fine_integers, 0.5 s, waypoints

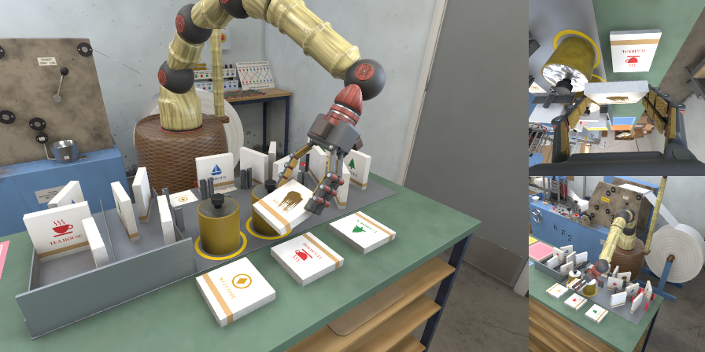R 750 25 148, -1 -57 -82, 100 1 -2, 103. Base. Camera 1180 -327 456, -76 48 -43, 53 85 1
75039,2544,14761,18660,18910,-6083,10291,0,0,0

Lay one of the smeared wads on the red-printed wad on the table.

79581,5276,7748,17173,17394,-7600,9414,44,29,5
